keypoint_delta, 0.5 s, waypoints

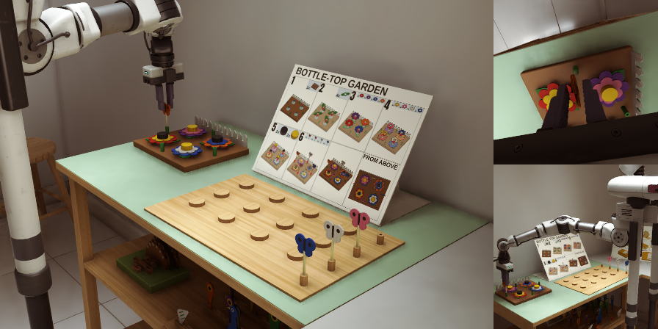R -240 490 1725, 2 100 1, 78 -2 63, 20. Base. Camera 601, 0 37 93, 100 0 0

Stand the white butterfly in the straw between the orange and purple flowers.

R527459447501501501501501502 B500500500
